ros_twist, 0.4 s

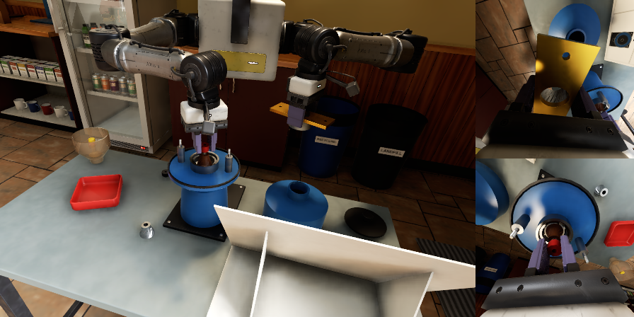R 591 -56 221, 0 0 -100, 40 -92 0, 23. L 510 179 275, 0 0 -100, 82 -58 0, 58. Camera 1156 25 552, -84 0 -54, -4 100 6

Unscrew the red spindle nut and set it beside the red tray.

right_twist: {linear: {x: 0.003, y: -0.015, z: 0.052}, angular: {x: 0.00, y: 0.00, z: -0.04}}
right_gripper: {position: 0.014}
left_twist: {linear: {x: 0.000, y: 0.000, z: 0.000}, angular: {x: 0.00, y: 0.00, z: 0.00}}
left_gripper: {position: 0.047}
